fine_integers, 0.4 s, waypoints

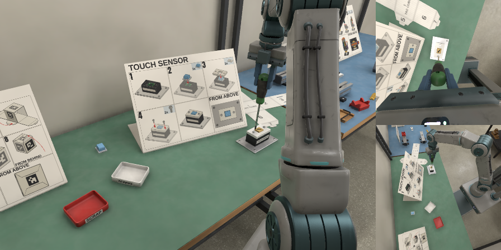R 362 -461 238, 1 1 -100, -100 -3 -1, 31. Base. Camera 29 374 636, 50 -67 -54, -79 -61 2
36236,-46133,23821,-22428,21801,56,3128,0,0,0

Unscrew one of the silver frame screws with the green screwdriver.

36155,-46143,24035,-11430,29102,-10,2611,28,-3,-1
